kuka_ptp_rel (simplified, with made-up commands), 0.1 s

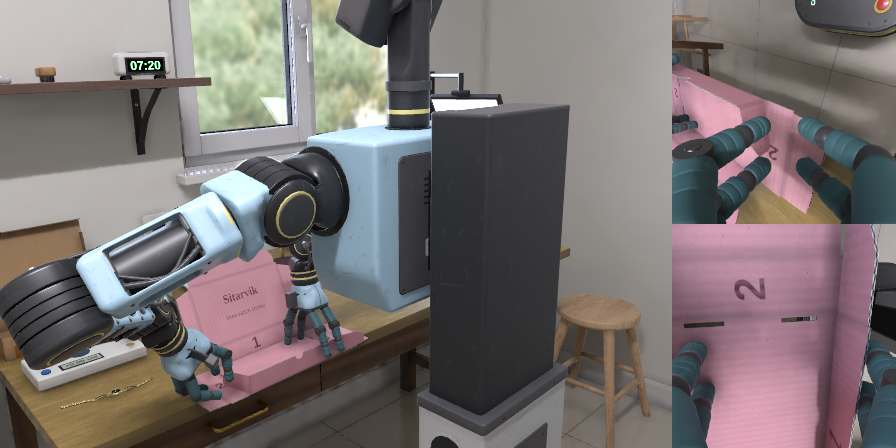R joints 56 30 -83 97 -114 86 66, 391 -84 22, -12 0 -99, -99 0 12, 112, tips 18 -66 131, 19 66 131, -19 66 131, -19 -66 131. L joints 12 76 -47 122 -93 43 128, 344 186 53, 11 -58 -81, -13 80 -59, 20, tips 18 18 131, 19 -18 131, -19 -18 131, -19 18 131. Torso joints 691. Base. Camera -535 673 584, 72 -65 -25, -67 -74 -3

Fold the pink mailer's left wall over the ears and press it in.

R: GRIP(111.6)
L: PTP_REL {A1 -9.18, A2 4.64, A3 0.72, A4 -2.95, A5 31.47, A6 -9.89, A7 -31.36}
L: GRIP(19.8)
